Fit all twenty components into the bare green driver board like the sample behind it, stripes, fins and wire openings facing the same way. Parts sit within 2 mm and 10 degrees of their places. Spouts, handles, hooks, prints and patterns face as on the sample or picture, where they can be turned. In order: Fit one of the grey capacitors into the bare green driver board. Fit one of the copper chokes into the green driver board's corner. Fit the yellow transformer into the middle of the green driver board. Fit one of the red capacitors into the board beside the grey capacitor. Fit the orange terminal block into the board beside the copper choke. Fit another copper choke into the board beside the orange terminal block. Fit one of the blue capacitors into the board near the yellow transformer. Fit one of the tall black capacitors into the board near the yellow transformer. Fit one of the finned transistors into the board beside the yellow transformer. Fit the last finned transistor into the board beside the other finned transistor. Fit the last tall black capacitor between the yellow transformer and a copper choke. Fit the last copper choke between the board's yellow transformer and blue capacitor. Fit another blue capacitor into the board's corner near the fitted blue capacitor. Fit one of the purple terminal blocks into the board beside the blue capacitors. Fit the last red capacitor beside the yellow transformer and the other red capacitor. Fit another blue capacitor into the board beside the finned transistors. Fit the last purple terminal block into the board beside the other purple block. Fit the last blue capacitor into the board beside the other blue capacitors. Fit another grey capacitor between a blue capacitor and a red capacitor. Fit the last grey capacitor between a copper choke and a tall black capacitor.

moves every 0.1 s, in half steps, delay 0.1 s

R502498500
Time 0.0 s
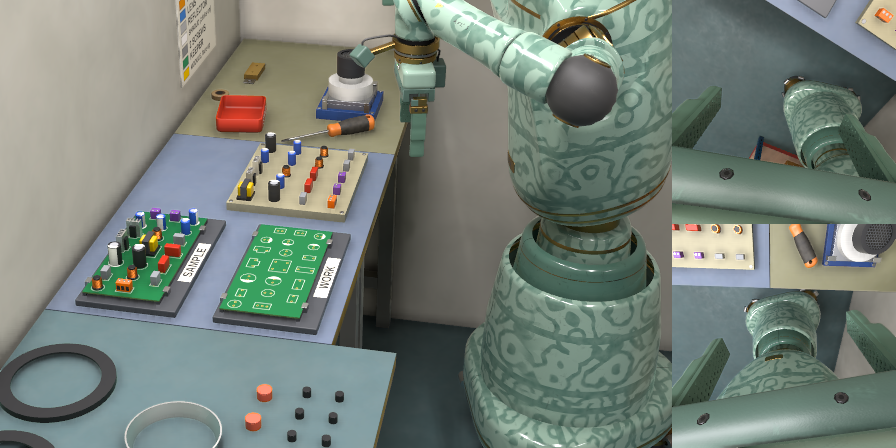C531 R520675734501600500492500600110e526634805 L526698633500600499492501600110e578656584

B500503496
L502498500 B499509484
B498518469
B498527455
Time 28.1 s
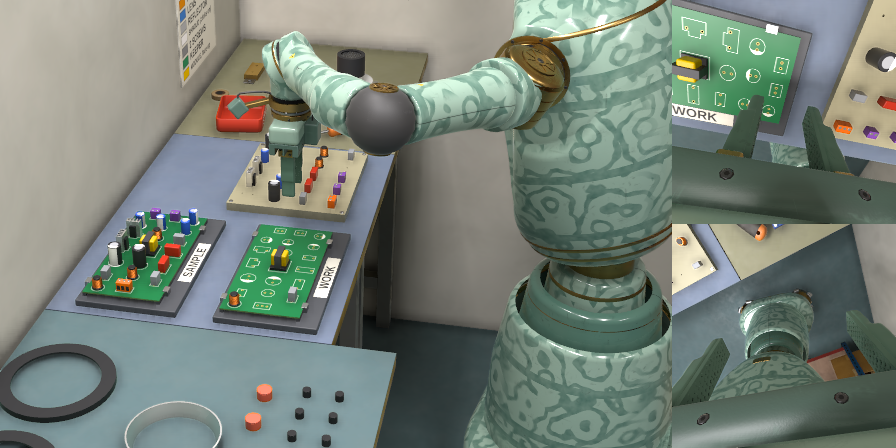C531 R539675748501600500538500592110e581636805 L480727651499600499519501598038e508663587

L516510602
L516518600
L516530588
L511542569
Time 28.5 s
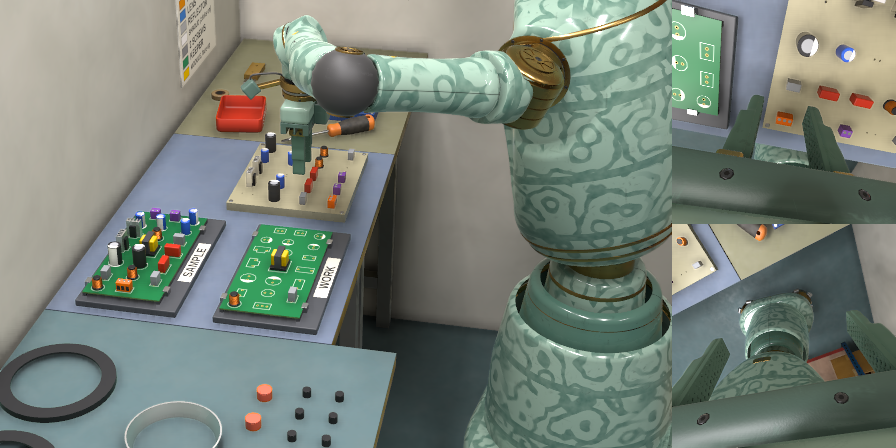C531 R539675748501600500538500592110e581636805 L484730672500600499519501598038e497660605

L508548547
L503548526
L501538512
L502524504e495510508
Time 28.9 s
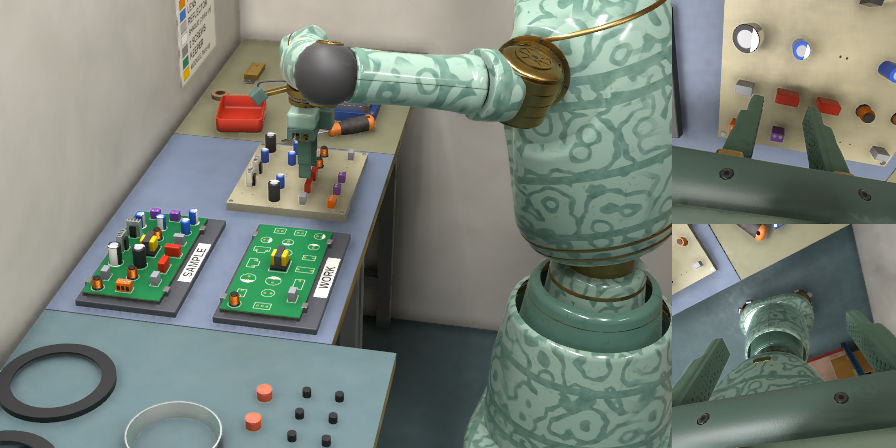C531 R539675748501600500538500592110e581636805 L485740681500600499519501598038e494664612

L502512500e500498502
Le500500500
hold
hold
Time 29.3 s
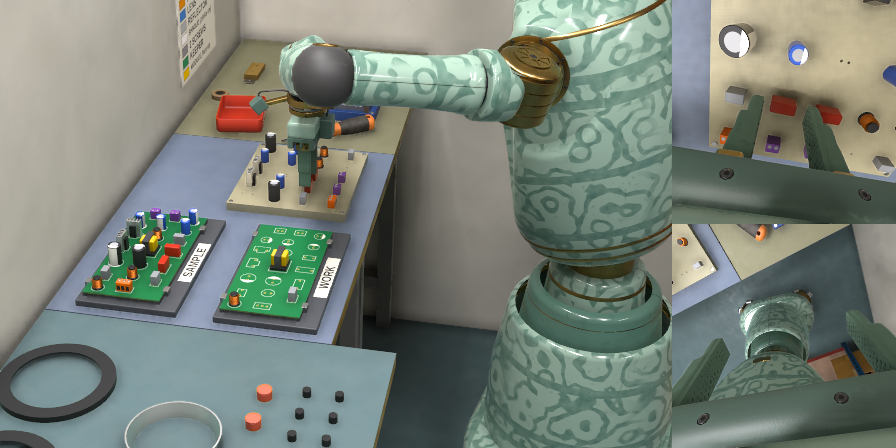C531 R539675748501600500538500592110e581636805 L485742682499600500519500598038e493664613

hold
hold
L500510500
L500520500
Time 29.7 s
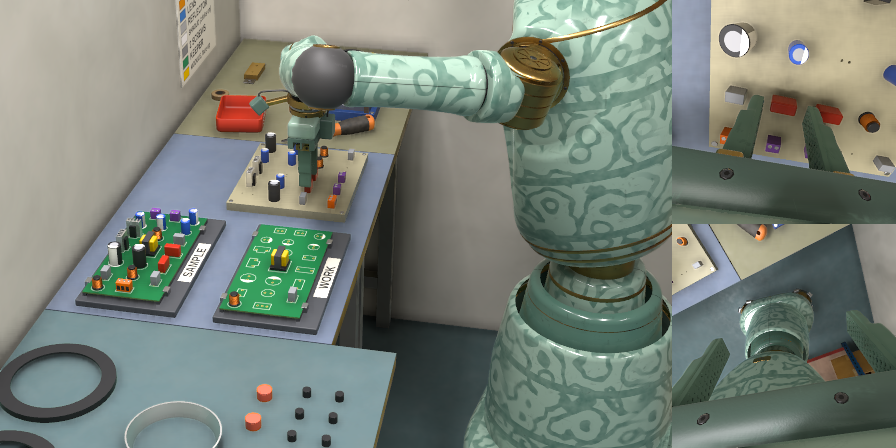C531 R539675748501600500538500592110e581636805 L485742682499600500519500598038e493665613

L500520500
L500516498
hold
L502502500
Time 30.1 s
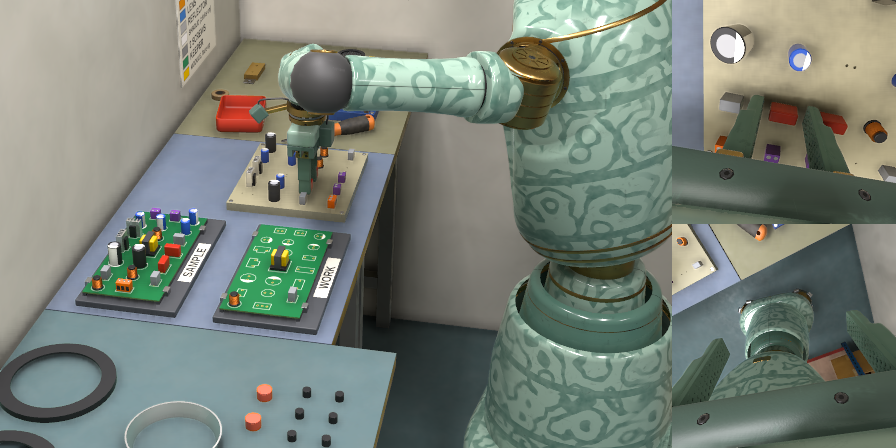C531 R539675748501600500538500592110e581636805 L485746682500600500519500598038e493667613

hold
hold
L500498500500498500462
hold
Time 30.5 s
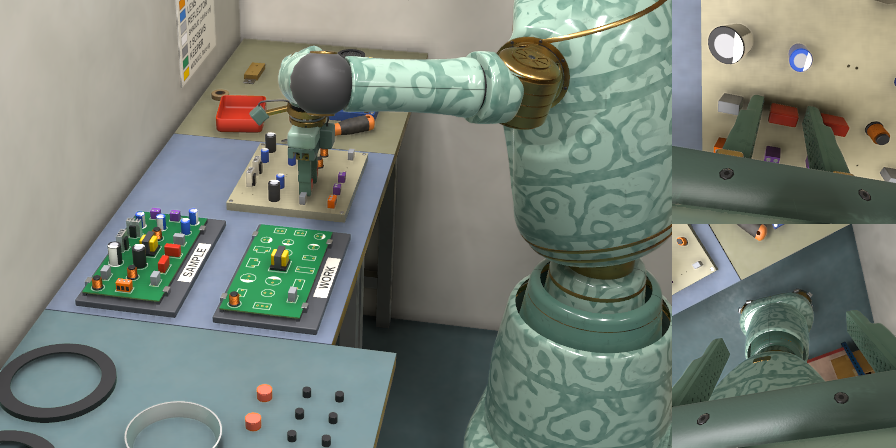C531 R539675748501600500538500592110e581636805 L485746682499600500519500598035e493667613

hold
hold
L502496500
L502484498500502500500
L501468494
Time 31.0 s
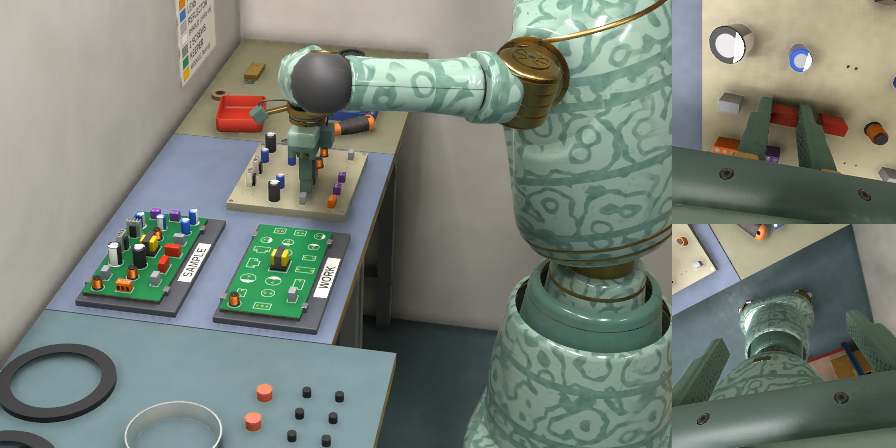C531 R539675748501600500538500592110e581636805 L485745682500600500518500598024e493666613

L501456474
L499450448
L498460421
L497476405
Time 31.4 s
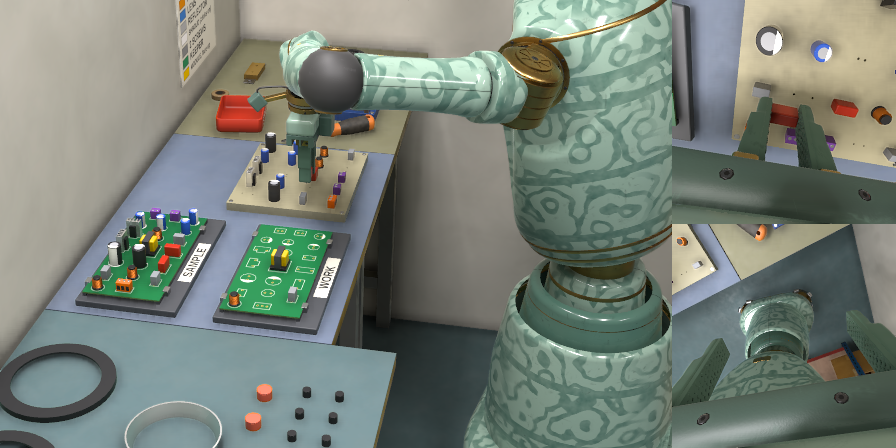C531 R539675748501600500538500592110e581636805 L485736671499600500519500598024e498663602

L498488397
L498496395
L498498395
L498500395
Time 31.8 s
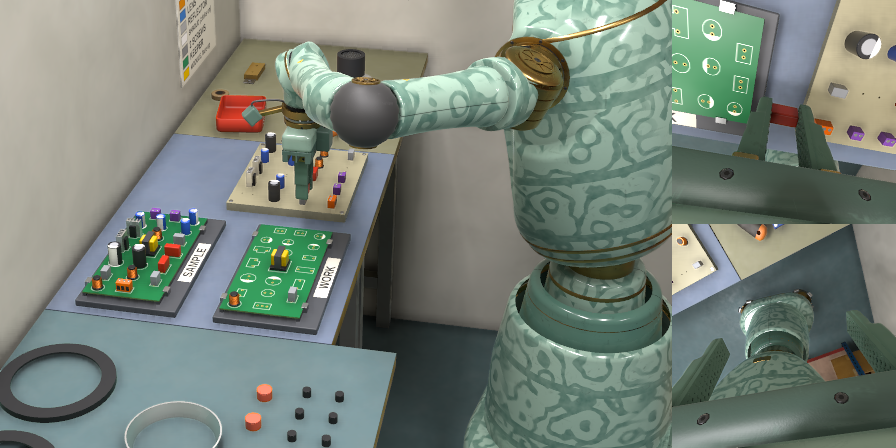C531 R539675748501600500538500592110e581636805 L484734649499600501519500598024e511668582

L498500395
L498502393
L498502393
L498504395
